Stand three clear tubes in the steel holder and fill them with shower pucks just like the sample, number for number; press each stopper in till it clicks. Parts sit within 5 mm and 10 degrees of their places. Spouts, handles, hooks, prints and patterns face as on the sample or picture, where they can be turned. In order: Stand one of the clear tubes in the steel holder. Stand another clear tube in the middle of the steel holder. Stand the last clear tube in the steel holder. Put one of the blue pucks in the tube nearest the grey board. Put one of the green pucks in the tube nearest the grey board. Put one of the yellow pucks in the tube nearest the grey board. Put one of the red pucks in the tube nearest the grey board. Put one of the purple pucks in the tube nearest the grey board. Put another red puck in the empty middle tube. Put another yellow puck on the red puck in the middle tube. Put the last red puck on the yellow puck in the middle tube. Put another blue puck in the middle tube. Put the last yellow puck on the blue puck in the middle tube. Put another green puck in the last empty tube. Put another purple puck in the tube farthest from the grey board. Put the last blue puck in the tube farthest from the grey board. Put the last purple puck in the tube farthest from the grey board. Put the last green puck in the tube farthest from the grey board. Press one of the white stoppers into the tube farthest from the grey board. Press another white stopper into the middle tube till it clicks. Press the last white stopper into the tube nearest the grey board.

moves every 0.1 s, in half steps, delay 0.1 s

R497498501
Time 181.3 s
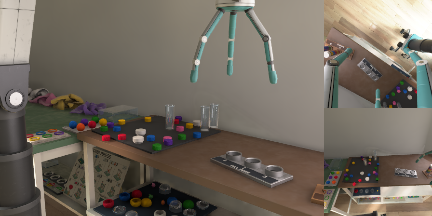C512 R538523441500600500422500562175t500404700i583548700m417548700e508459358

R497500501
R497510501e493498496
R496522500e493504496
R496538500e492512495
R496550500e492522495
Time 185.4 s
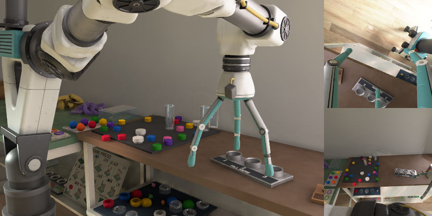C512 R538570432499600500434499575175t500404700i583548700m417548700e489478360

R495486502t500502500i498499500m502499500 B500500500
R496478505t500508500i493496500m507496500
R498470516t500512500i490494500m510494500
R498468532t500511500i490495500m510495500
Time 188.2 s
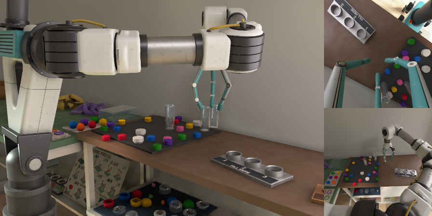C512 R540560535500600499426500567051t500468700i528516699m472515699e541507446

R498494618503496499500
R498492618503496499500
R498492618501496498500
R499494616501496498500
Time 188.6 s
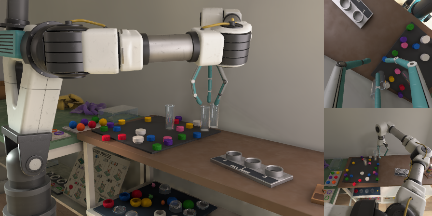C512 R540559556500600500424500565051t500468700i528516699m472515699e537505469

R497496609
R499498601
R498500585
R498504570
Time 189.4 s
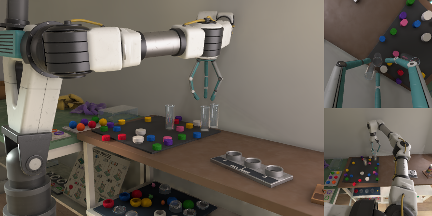C512 R541561580500600500423500564051t500468700i528516699m472515699e526503493

hold
hold
hold
R496498500500498500500
R496502500
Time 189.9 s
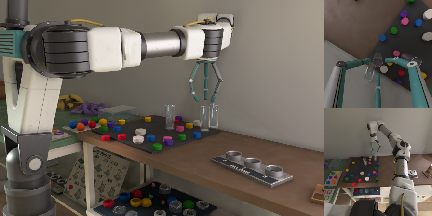C512 R541562580500600500423500564051t500468700i528516699m472515699e527503492

R498514499
R498528499
R499544497
R498550499
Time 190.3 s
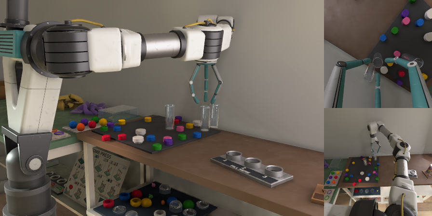C512 R541566580500600500423500564051t500468700i528516699m472515699e527505492

R498550499
R497542501t500505500i497499500m503499500
R496528499t500510500i492496500m508496500
R496516499t500502499i497499499m503499499
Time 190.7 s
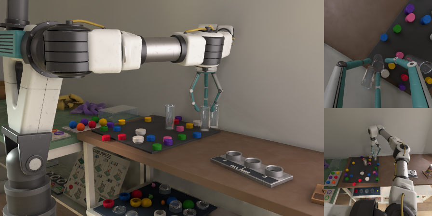C512 R541573580500600500423500564047t500471700i526515699m474515699e527508492

Rt500506498i491495498m509495498
Rt500504500i498499500m502499500
Rt500503501i498499501m502499501
Rt500501500i498499500m502498500
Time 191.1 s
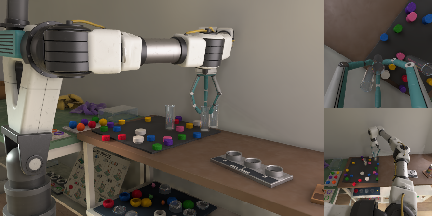C512 R541574580500600500423500564036t500477700i521513699m479513699e527509491

Rt500504498i491495497m509494497
R497496501t500508497i487492496m513492496
R497490501i489493496m512493496
R496476499
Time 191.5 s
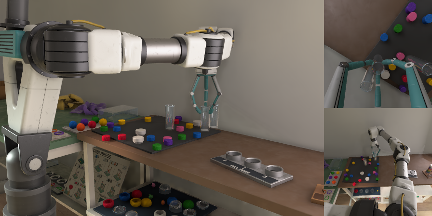C512 R541574580500600500423500564033t500477699i519511699m480511699e527509492

R497452497
R499434491i490495497
R503430477500498500500
R509442461
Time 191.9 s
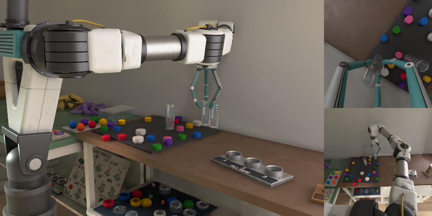C512 R541567579500600500423500564033t500477699i519511699m480511699e527507491

R519462430500496500500
R529480402500496500500
R538492373500494500500
R543496354499492502500
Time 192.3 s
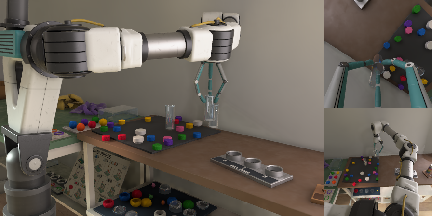C512 R545561568501600500421500562033t500477699i519511699m480511699e532504482

R545498344499490502500
R546498342499490502500
R546498342498490499500
R546496342498490499500
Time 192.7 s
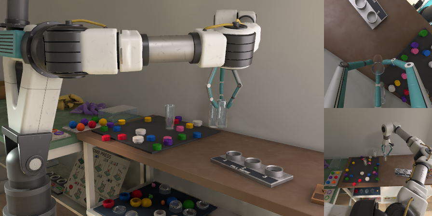C512 R553561543500600501418500558033t500477699i519511699m480511699e540506459

R545496339498490499500
R545496339497490501500
R545498339497490501500
R546498342497490501500
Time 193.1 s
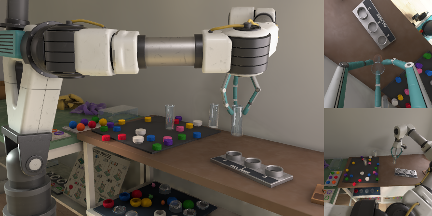C512 R561561517500600500415500553033t500477699i519511699m480511699e541507434

R548496343500492500500
R546496342500492500500
R545496345500492500500
R540498357498492499500
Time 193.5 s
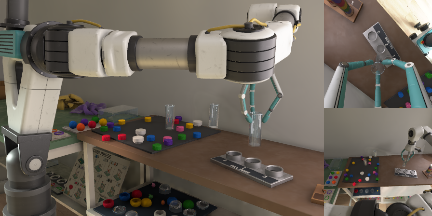C512 R569561491500600501413500549033t500477699i519511699m480511699e537508412

R535502380
R526510407
R517522442
R507528471
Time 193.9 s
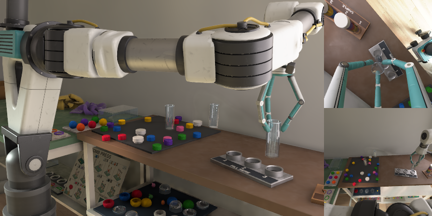C512 R575563470500600500411500546033t500477699i519511699m480511699e530508395

R500522489
hold
hold
hold
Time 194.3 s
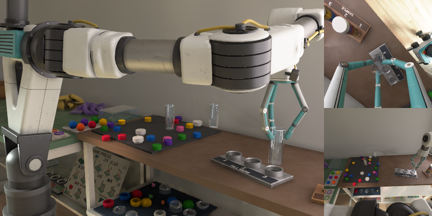C512 R576566469500600500411500546033t500477699i519511699m480511699e529509394

R497498501
hold
hold
R496496500
R495494502t500507498m512494496
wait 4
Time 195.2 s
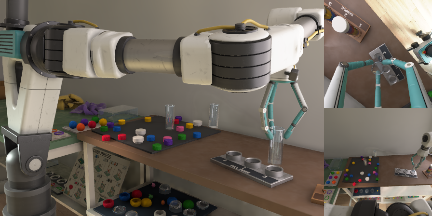C512 R576566469500600500411500546033t500477699i520511699m480512699e529509394

R494506498
R494514498
R494524498
R494526498
R496526500
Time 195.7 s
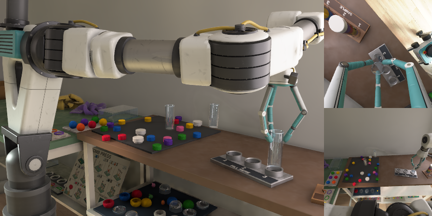C512 R575569469500600500411500546033t500477699i520511699m480512699e529510393

R496522500e499500497
R498516499e500498500
hold
hold
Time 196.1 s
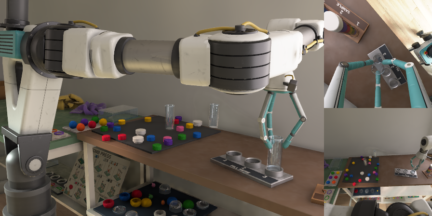C512 R575573469500600500411500546033t500477699i520511699m480512699e529510393

R496498500
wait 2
R496498500t500504499i494498498m506497498
R498500499t500500501i500500501m500500501
Rt500499500i501500500m499500500
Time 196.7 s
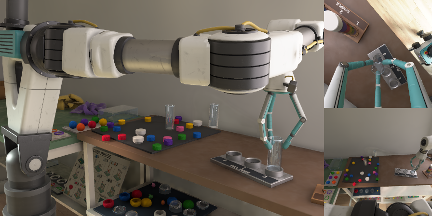C512 R575573469500600500411500546034t500477699i520512699m480512699e529510393

R498498499t500498500i501500500m499501500
R496494500t500498499i502501499m499501499
R496484500t500497500m498501500
R495464502t500495500i505503500m495503500
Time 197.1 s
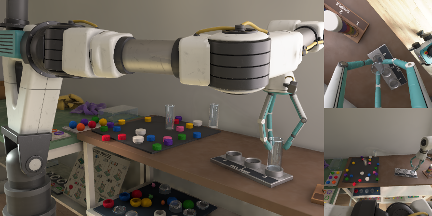C512 R575573468500600500411500546039t500473699i522513698m478513699e529510393

R497438503t500495501i505503501m495503501
R492404510
R486376520m498501500
R472366543i501501500
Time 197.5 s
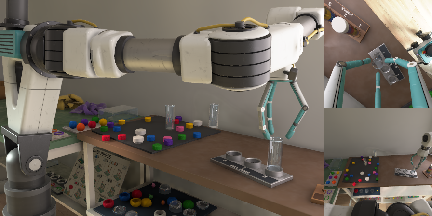C512 R575563469500600500411500546049t500469700i527515699m473516700e529508394

R459374565
R441406593e531472573
R428442616e533474584
R416472634e531470590
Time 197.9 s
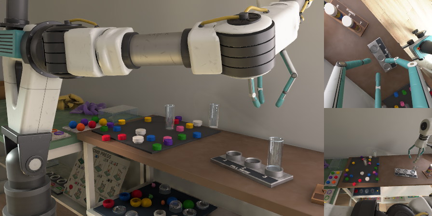C512 R567543483501600500411500546051t500468700i528516699m473516699e535502406

R410488645e528462597
R408494650e524462602
R407494652502500501500e520466611
R406496650
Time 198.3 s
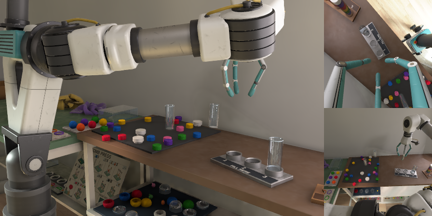C512 R553542506501600499411501546051t500468700i528516699m472516699e539496423

R407498652e509472628
R406498650e500464629
R405496652
R406498650
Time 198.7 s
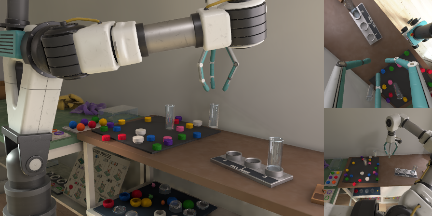C512 R540542528500600499411500546051t500468700i528516699m472516699e540492440

R408498650
R407498652
R405498652
R406498650
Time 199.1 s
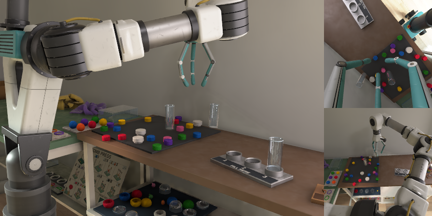C512 R525542553500600499411500546051t500468700i528516699m472516699e537489464

R407504646
R416524634
R426550615
R446582586
